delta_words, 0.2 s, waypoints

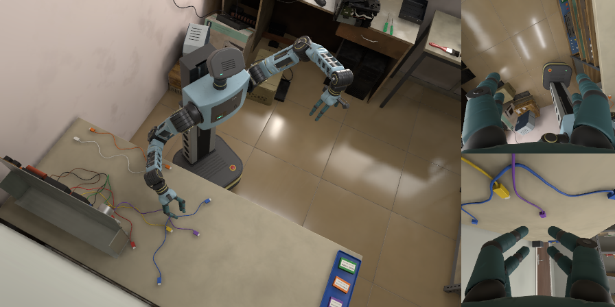R -119 1617 500, 52 64 -56, 73 0 68, 29, tips 19 -22 131, 19 23 131, -19 23 131, -19 -23 131. L 545 1270 909, 0 100 0, -77 0 -64, 112, tips 19 66 131, 19 -66 131, -19 -66 131, -19 66 131. Base. Camera 1730, 8 89 46, 100 -8 0

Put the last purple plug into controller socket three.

R right 60 down 9 near 45 tipaway 1 ccw 9 tipleft 1 close 1t500500500i500499500m500500500r500500500 L right 0 tipaway 0 B500500500
